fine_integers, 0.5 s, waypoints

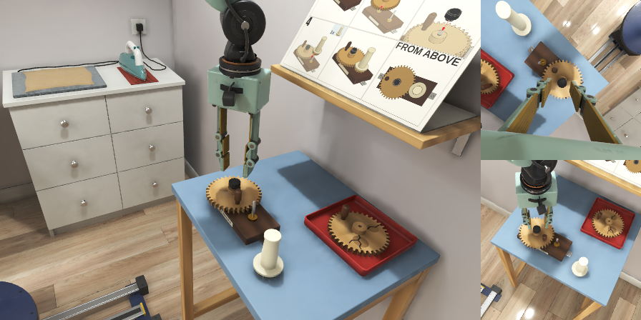R 822 -346 138, 2 -1 -100, -58 82 -2, 51. Camera 448 -948 594, 46 71 -53, 86 -50 6
82165,-34596,13783,-9457,29742,-222,5129

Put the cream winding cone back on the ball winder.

79587,-40297,14877,-16996,25310,-2458,5514
